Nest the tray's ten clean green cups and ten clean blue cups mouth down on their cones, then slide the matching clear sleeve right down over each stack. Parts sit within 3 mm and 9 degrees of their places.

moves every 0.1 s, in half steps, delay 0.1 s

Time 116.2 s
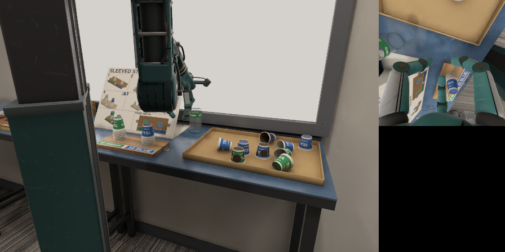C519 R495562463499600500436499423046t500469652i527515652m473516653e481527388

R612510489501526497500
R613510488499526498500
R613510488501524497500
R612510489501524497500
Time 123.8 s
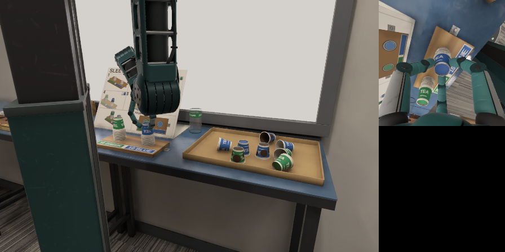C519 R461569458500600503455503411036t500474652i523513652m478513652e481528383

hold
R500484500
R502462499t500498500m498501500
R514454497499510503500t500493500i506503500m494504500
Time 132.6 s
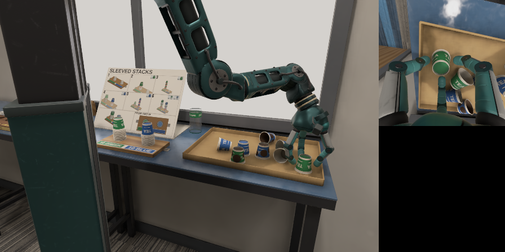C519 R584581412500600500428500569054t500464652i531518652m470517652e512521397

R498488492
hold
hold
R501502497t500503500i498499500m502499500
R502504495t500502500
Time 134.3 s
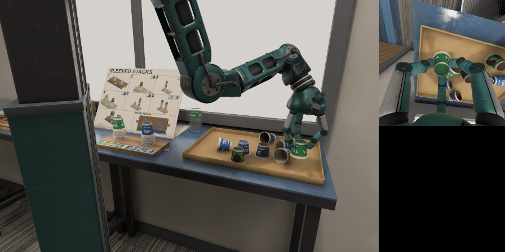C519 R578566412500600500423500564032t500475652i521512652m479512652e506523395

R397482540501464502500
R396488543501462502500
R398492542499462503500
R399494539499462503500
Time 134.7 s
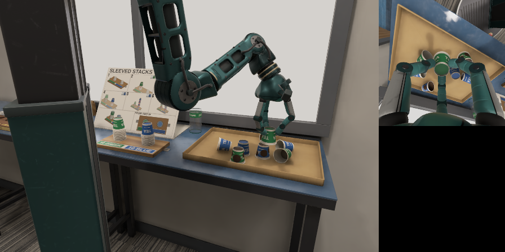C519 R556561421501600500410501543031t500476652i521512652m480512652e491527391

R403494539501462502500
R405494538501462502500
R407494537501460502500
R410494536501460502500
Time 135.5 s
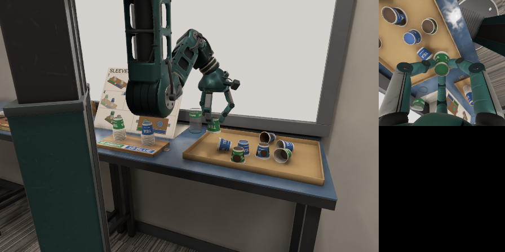C519 R517558436501600500401501487031t500476651i520512651m480512652e479527377

R418496534499462503500
R418494534499462503500
R418494534501462502500
R417494535501462502500
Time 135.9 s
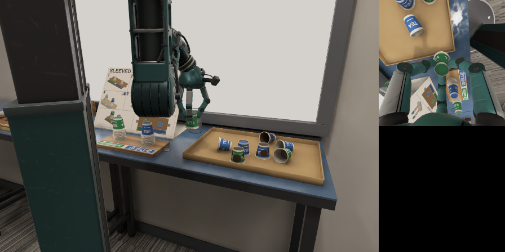C519 R499556443501600499409501459030t500476651i520511651m480512652e481527377

R415494536501462502500
R413494536501460502500
R411494537499460503500
R409492537499462503500
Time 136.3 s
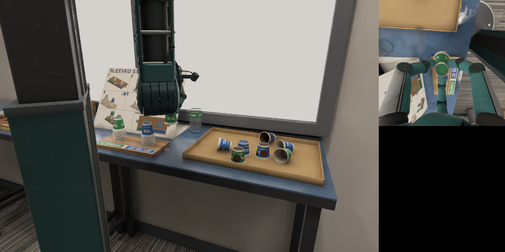C519 R481555451501600500424501435030t500476651i520511651m480512652e482528382

R407492537501462502500
R403492539501462502500
R401492538499462503500i495497499m506496498
R399492539501462502500
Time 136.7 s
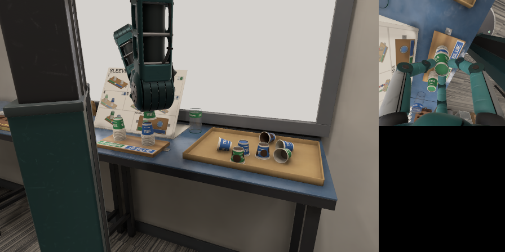C519 R460553459501600500446501416030t500476651i520511651m480512652e477527392

R398494542501464502500
R401496540501466502500
R421506530501472502500
R446512522501482502500
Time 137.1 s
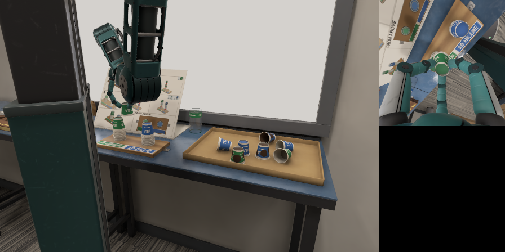C519 R438552467501600500471500404030t500476651i520511652m480512652e467524403

R472508512
R493502504501498502500
Rm505496498
R502500499m505496498
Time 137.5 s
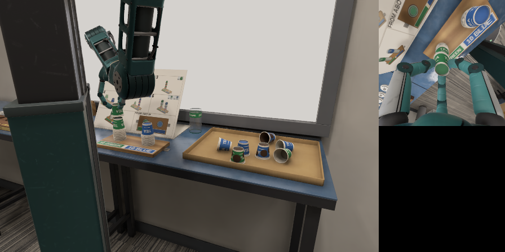C519 R431553471500600500479500402030t500476651i520511652m480512652e464523406

R500504500m505495498
R500520500m505495498
R501536497m505495498
R501544497m505495498
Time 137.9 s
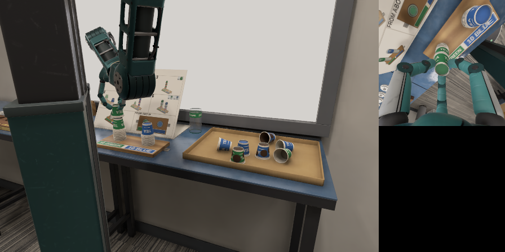C519 R431555470500600500479500402030t500476651i520511652m480512652e464523405

R499544498m505495498
R500534500m505495498
R500522500t500503499i496498498m504496498
R502514499t500501499i498499499m501499499
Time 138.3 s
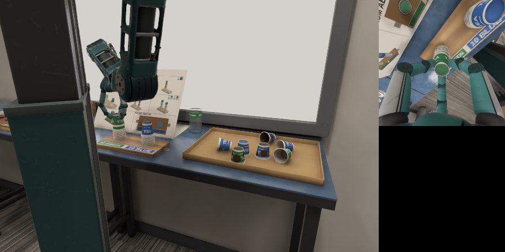C519 R431564470500600500479500402030t500476651i520512652m480512652e466524403

R500510500t500499500i499500500m499500500
Ri501500500
Rt500499500i501501500m499501500
Rt500498500i502501500m498501500
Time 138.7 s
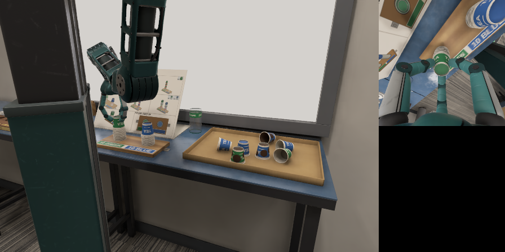C519 R431566470500600500479500402034t500474652i521512653m479512652e466524402

Rt500495500i505503500m495503500
Rt500494500i505503500m495503500
Rt500497501
hold
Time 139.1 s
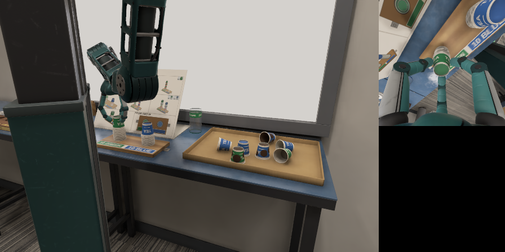C519 R431566470500600500479500402043t500470652i525515653m475515652e466524402

R500482500
R502460499t500499500i501501500m499501500
R522454495499506498500t500493500i506503500m494503500
R553462486495514496500t500492500i506504500m494504500
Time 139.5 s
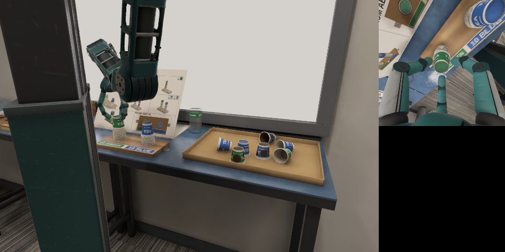C519 R431562470500600500479500402046t500469653i527516653m473516652e466524403

R580480476492522493500t500494500
R598496471491526491500
R604506470489530492500
R607510471489532492500
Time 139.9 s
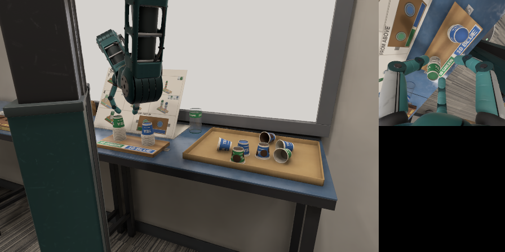C519 R447557466504600496465497406060t500461653i533519653m467519652e471525400

R605514472489532492500
R605514472489534492500
R604512470490536494500
R604512470488536495500
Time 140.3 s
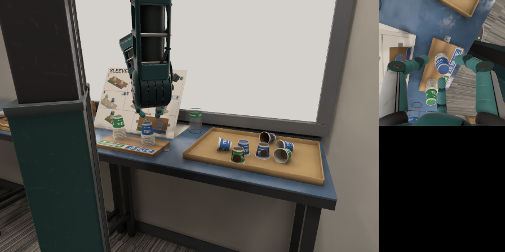C519 R470559459506599486443492418061t500461653i533519653m467519652e477527395

R602512471488536495500
R600512475488536495500
R600512475489536497500
R600512475489536497500
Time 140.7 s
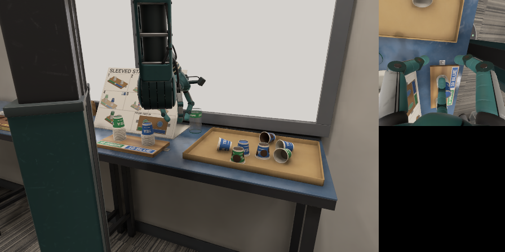C519 R492562452503597477422488438061t500461653i533519653m467519652e481527393

R599512473487534498500
R602512474488534499500
R603512473488536499500
R606512474488536499500
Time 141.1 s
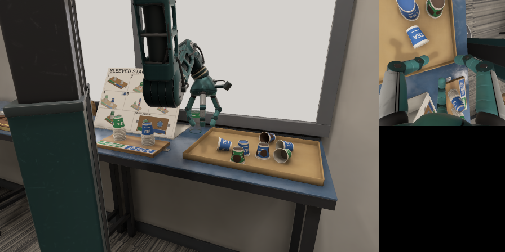C519 R513564446495595468409483462061t500461653i533519653m467519652e485526397

R608512473488534499500
R608512473489534501500
R608512473488534504500
R610512472488532504500
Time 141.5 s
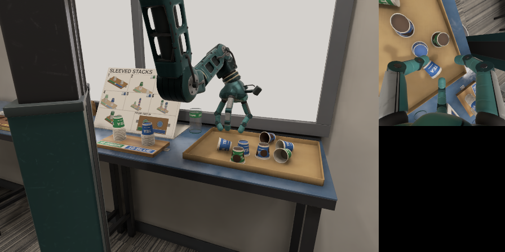C519 R536567440484592463403479490061t500461653i533519653m467519652e494524404

R611512471490530503500
R610512472490530503500
R606512474491528505500
R602514474491524505500
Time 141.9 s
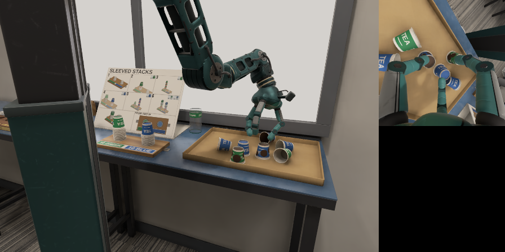C519 R559570433471587461404475515061t500461653i533519653m467519652e511517412

R581512478495518503500
R554510483496514502500
R529508491
R512502498
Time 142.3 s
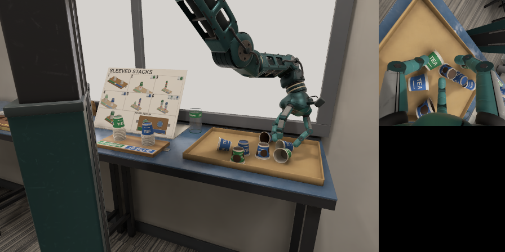C519 R576572428461584462409472531061t500461653i533519653m467519652e530503418

hold
hold
R497502499
R493516495500502500500
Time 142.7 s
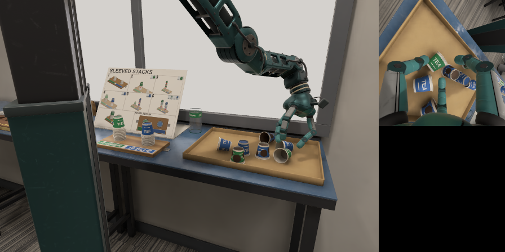C519 R577573428461584462409473531061t500461653i533519653m467519652e531502419

R488528490
R486532487500502500500
R486530487t500501500i499500500
R487524489t500504499i495497499m505497499
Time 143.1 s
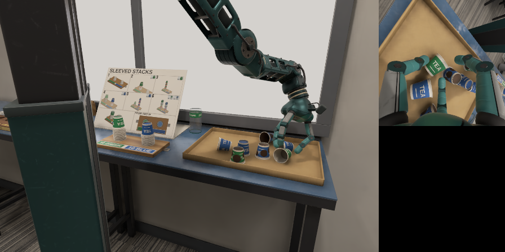C519 R575578426461584462409473533061t500461653i533519653m467519652e530503418

R491520491t500503500i498499500m502499500
R495512496t500505500i496497500m504498500
R496506497t500504500i496498500m503498500
Rt500505500m504498500
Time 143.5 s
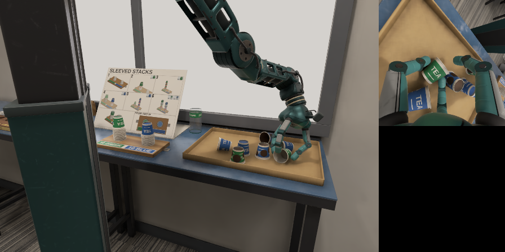C519 R573582424461584462410473533054t500465652i531518652m469518652e529505416

R500500500501500497500t500504500i497498500m504498500
R501498497509500491500t500503499i497498499m503498499
R501496493518500482500t500505498i494496498m507496498
R500494491524500476500
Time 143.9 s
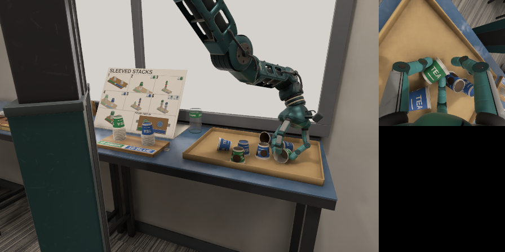C519 R573582424464586464409475532046t500469653i526515652m472516652e526508414

R500494491525500474500t500505499i495497499m507496498
R502498490525500474500t500505499
R502500490525500475500
R504500491525500475500
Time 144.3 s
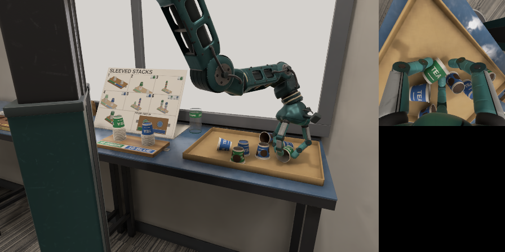C519 R574581422481596481405487528040t500470652i521512650m474515652e512519403

R503500489525500474500
R502500490525500474500
R502500490525500474500t500503499i501500500m505497499
R502502490525500475500i501501500m504498499
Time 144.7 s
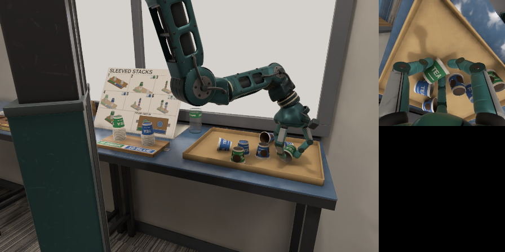C519 R575581421500600500404500527038t500471652i520511650m474515652e500525394

R502504490525500475500t500502499i502501500m503498499
R503506492525500474500t500502500i502501501m502499499
R501506493525500474500m503498499
R500508496518500482500t500504499i499499500m504497499
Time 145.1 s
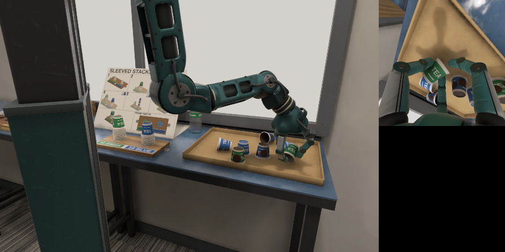C519 R576582420519596519405513528039t500470652i521512651m475515652e488527387

R499510498t500503499m504498499
R496512497496500505500t500504499i499499500
R492508493489500513500t500502499i501500500m503498499
R490508489481500519500t500502500i502501501m502499500
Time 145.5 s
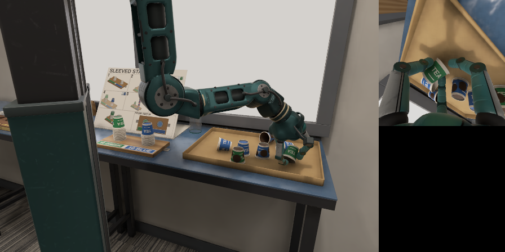C519 R576583419526593525406518529038t500471652i521512651m475515652e484527385

R491508491475500525500t500501500m501499500
R493506495474500527500t500501500i499500500m501500500
R495504494474500527500t500500499m500500499
R495502496481500519500t500499500i500500499m499500500
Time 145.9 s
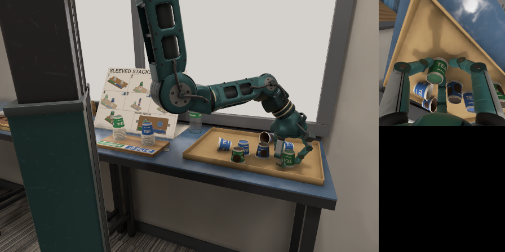C519 R573585417510599509404507527040t500471652i522513652m474515652e491527388

R499500498491500509500t500498500i501501500m499501500
R501494502t500498500i503501500m498501500
R505488504t500495500i505503500m496502500
R508482507t500494500i508505501m495503500
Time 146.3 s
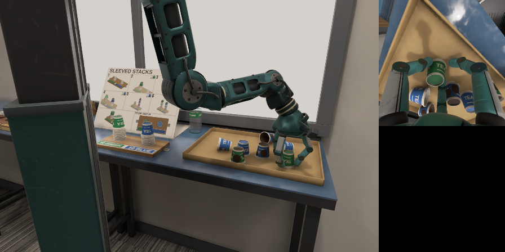C519 R573585416500600500404500527043t500468652i523513651m472516652e496526391

R510478511t500498500i505503501m498501500
R513476511t500501500m501500500
R513478511
R508486507i501500500
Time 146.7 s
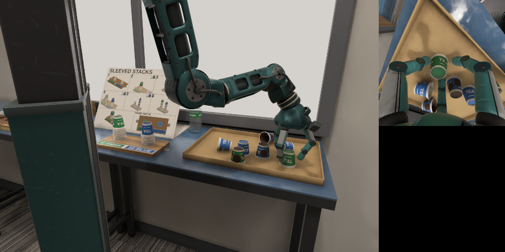C519 R575581418501600500404501527053t500465652i529517652m469518652e499525392

hold
R500500500
hold
Rt500501500i499500500m501499500
R500502500t500504500i496498500m504498500
